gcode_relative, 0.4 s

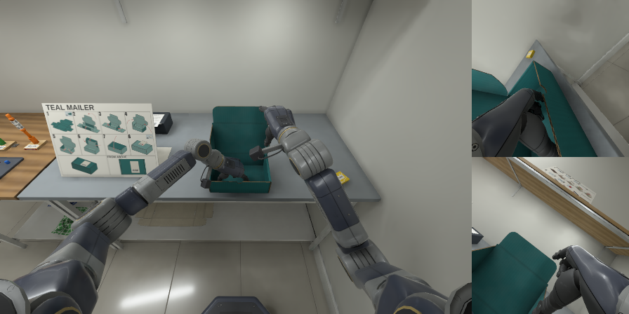R 587 -88 1064, 68 15 -72, 70 15 70, 72, tips 15 -12 123, 15 106 124, 6 43 74, -10 40 66, -21 39 59. L 555 12 813, 22 2 -98, -2 100 1, 70, tips 15 10 123, 15 -106 123, 6 -44 74, -10 -40 66, -22 -39 59. Base. Camera 112 0 1396, 71 0 -71, 1 -100 0

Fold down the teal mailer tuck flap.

T1 G91 G1 X63.3 Y27.3 Z-1.0 A0.3 B-3.2 C-2.5 S72.2
T2 G91 G1 X0.3 Y0.2 Z-0.2 A0.0 B0.0 C0.0 S55.7
